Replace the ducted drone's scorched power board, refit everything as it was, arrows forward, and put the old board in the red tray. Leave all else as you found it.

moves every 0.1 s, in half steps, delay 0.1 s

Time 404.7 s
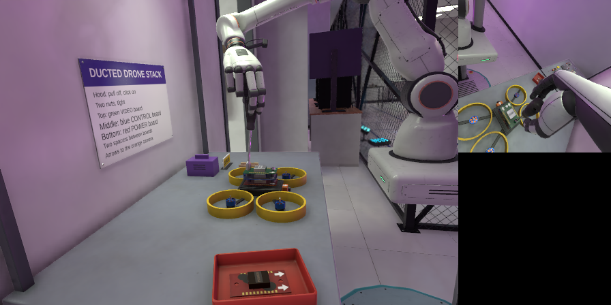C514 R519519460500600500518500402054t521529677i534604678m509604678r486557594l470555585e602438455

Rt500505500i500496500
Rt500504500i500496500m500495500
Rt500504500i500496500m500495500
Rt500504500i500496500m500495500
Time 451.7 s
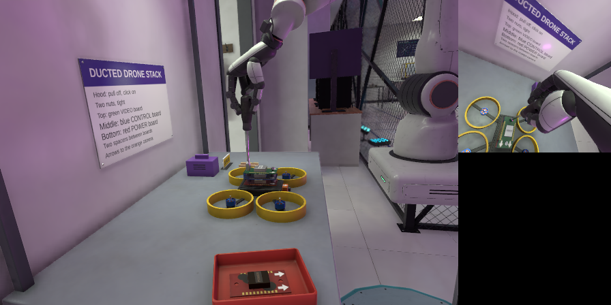C514 R514519458499600499423499564022t521544676i534586678m509588677r486561579l469560572e642428439

R500512500501588496500
R500512498501584496500
R502512498501566496500
R502512500501540496500
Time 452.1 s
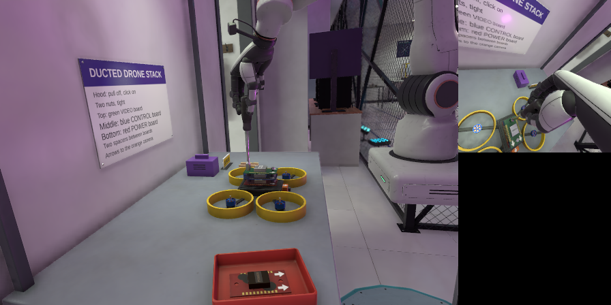C514 R514519458498600500471500596022t521544676i534586678m509588677r486561579l469560572e627429438

R502512500501516496500t508530490i496485495
hold
hold
hold
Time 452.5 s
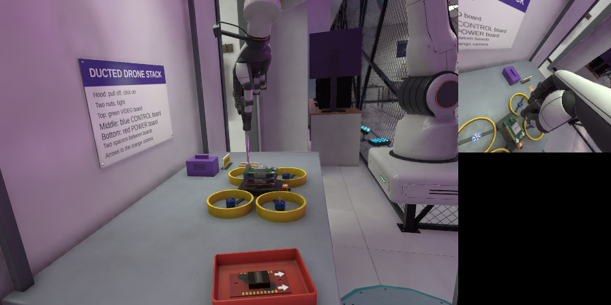C514 R514519458499600500483499599022t522544676i533587678m509588677r486561579l469560572e624429437

R502512502498542498500
R499510504498586498500
R496510501499602496500
R500510502499604496500
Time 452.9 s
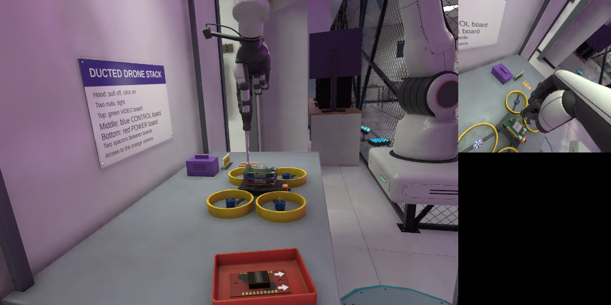C514 R513519458498600500523500597023t523544676i533587678m509587677r486561579l469560572e609433436

R502512502499606496500
R502512500497604495500
R502512500497588495500
R502512500496564497500t502530490i498485495m499487495
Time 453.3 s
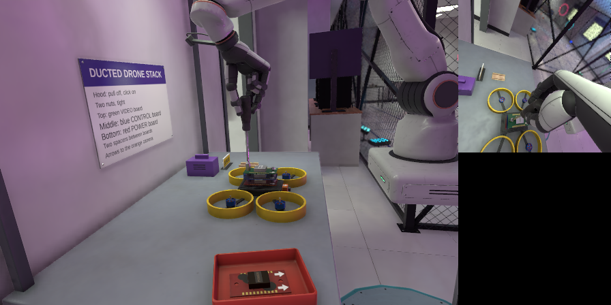C514 R513519458499600501584501553022t523544676i533587678m509587677r486561579l469560572e590443439

R504512501498534498500
R504512501498514498500
hold
hold
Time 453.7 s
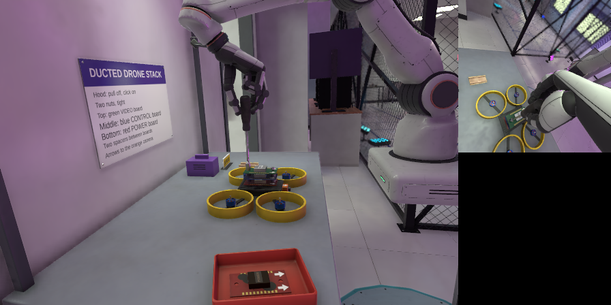C514 R513519458499600501594501533022t520544676i534586678m509588677r486561579l469560572e587445440

R502510500498482498500
R502508500500466498500
R504508499500462500500
R504508499500466500500t505530489
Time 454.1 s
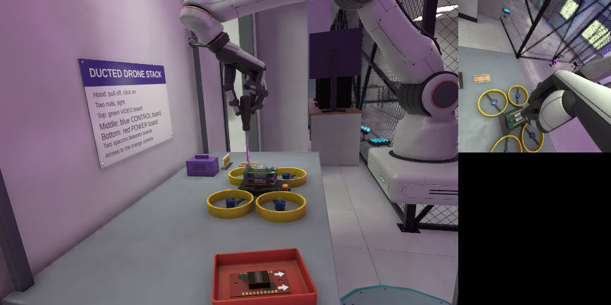C514 R513519458500600500588500548022t521544676i534587678m509588677r486561579l469560572e590443439

R504504501500476500500
R502500500500486498500t503523493i498489496m500490496
R502500500500488498500t500508499i499496499m500496499
R502500500500484500500t498499500i500499500m500501500
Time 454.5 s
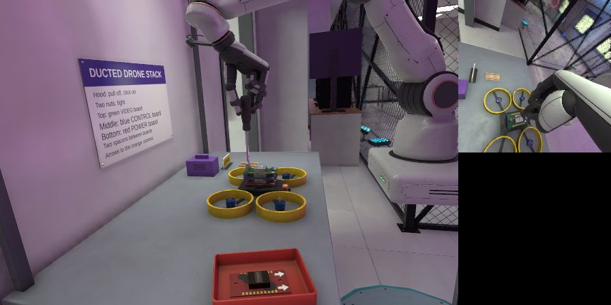C514 R513519458500600500579500561023t523544676i534588678m509588677r486561579l469560572e592441438

R504500499500478500500t498499500i500501500
R504500501500472500500t498499500m500502500
R504498501500458500500t499498500i500502500m500503500
R504498501500440502500t498495500i500507500m500506500r500499502l500499502
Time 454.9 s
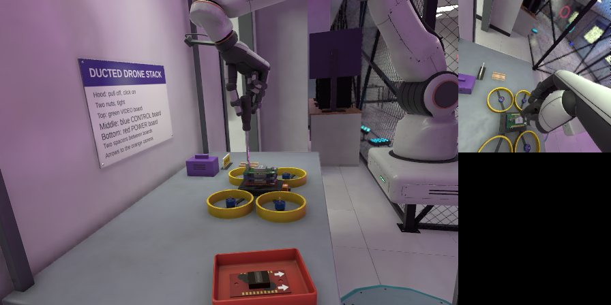C514 R513519459500600500567500574027t522541677i534589678m509590678r486561579l469560572e598438436

R504496501502418502500t499489500i500511500m500512500l501496504
R504496501502402502500m500510500r500497509l500498506
R504494499502398502500t500496500m500505500r500498506l501498508
R504494501501398504500
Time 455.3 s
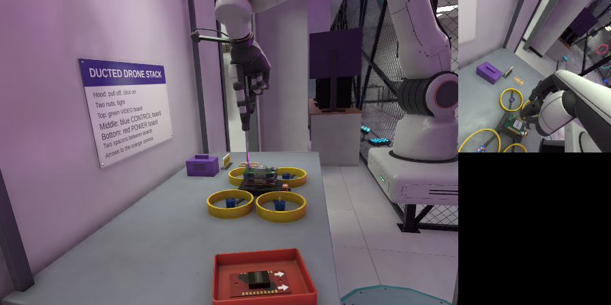C514 R513519458501600500509500600048t521531677i534600678m509601678r486558585l469557577e617431437

R504494501499398504500r500500503l501499505
R504494503499402504500t500501500l501499503
R502494502501412504500r500500503l501500502
R504494503501430504500r500500503l501500502
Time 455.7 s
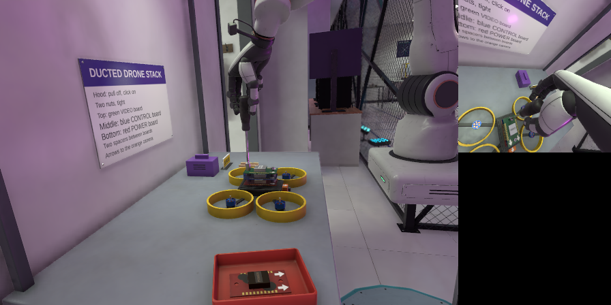C514 R514519458502600500439501579047t521532677i534600678m509601678r486558590l469555583e638428439

R502494500499440504500r500500503
R502496502499444504500r500500503
R501496504499450504500r500499502
R501496504499456504500
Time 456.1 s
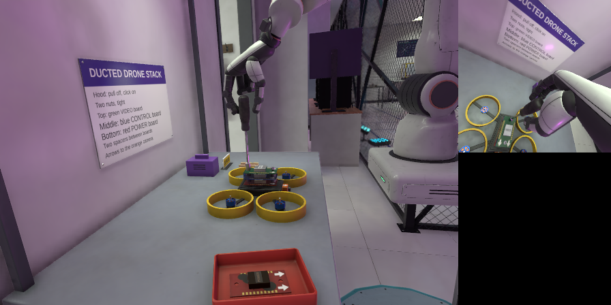C514 R514519458501600500410501544047t521532677i534600678m509601678r486558593l470556585e645428439

R502496502500458502500
R502496502500458502500
R501496504498458502500
R501498504498456502500
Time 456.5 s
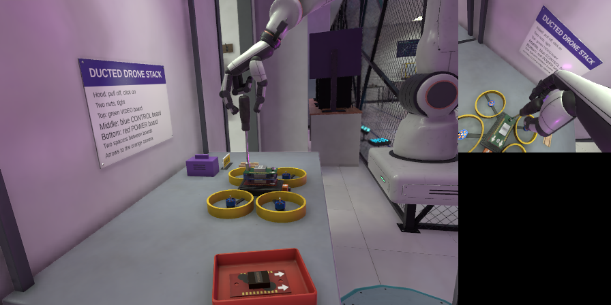C514 R514518458500600501401500514047t521532677i534600678m509601678r486557594l470556585e644428438

R500498502498456502500
R500498502500456502500
R502498502500456500500
R502498502498452500500t500505500i500494500m500496500
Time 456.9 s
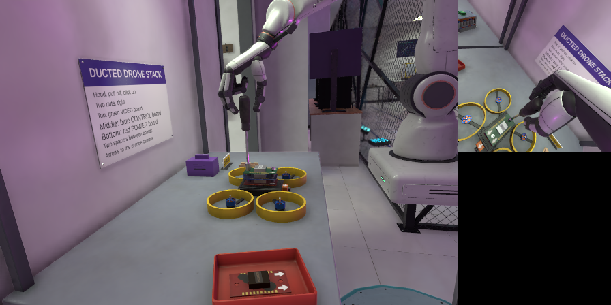C514 R514518458500600501402500480047t521532677i534600678m509601678r486557594l470556585e639428439

R500498502498446500500
R500498502498442500500t500505500m500496500
R500500502498440500500t500503499m500499500
R502500502498442500500t501511498i499495499m500495499r500501497l500500497
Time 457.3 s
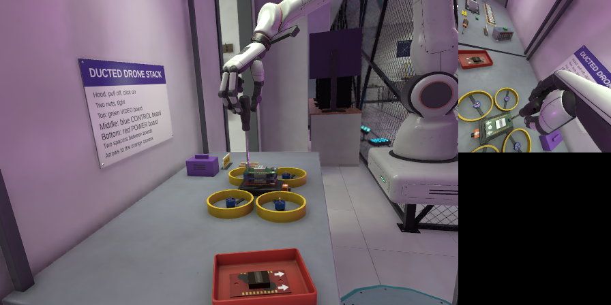C514 R514518458500600501418500442037t521538677i534595678m509597678r486557594l470556585e629428444

R502500502498448500500t500503500i500497500m500496500r500501500l500499500
R502498500498466500500t500498501i500499500r500500501
R502500500498484498500t499496501m500497501l500500501
R504500501498494498500m500496501
